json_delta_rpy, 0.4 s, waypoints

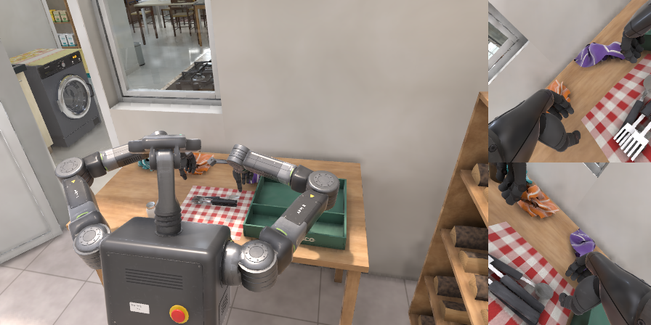R 606 -61 810, 0 0 -100, 99 16 0, 34, tips 15 22 124, 21 72 125, 4 71 125, -12 72 121, -27 74 109. L 618 160 842, 0 0 -100, -97 23 0, 34, tips 15 -22 124, 21 -71 126, 4 -71 125, -12 -72 122, -28 -74 110. Base. Camera -451 -347 1605, 82 21 -53, 20 -98 -6

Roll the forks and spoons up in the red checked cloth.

{"right": {"position": {"x": 3.8, "y": -9.0, "z": -17.9}, "rotation": {"roll": 0.0, "pitch": 0.0, "yaw": 1.0}, "grip": 0.35, "thumb": {"thumb_x": 0.1, "thumb_y": -0.1, "thumb_z": 0.0}, "index": {"index_x": 0.0, "index_y": 0.1, "index_z": 0.0}, "middle": {"middle_x": 0.5, "middle_y": 0.2, "middle_z": 0.1}, "ring": {"ring_x": 0.0, "ring_y": 0.6, "ring_z": 0.0}, "little": {"little_x": 0.1, "little_y": 0.5, "little_z": 0.0}}, "left": {"position": {"x": 1.3, "y": -18.7, "z": -34.7}, "rotation": {"roll": 0.0, "pitch": 0.1, "yaw": -1.1}, "thumb": {"thumb_x": -0.4, "thumb_y": -0.2, "thumb_z": 0.1}, "index": {"index_x": -0.1, "index_y": 0.2, "index_z": -0.3}, "middle": {"middle_x": 0.0, "middle_y": -0.2, "middle_z": -0.3}, "ring": {"ring_x": -0.1, "ring_y": -0.1, "ring_z": 0.0}, "little": {"little_x": 0.1, "little_y": 0.2, "little_z": 0.0}}, "base": {"forward": -0.1, "left": 0.0, "turn_left": 0.0}}
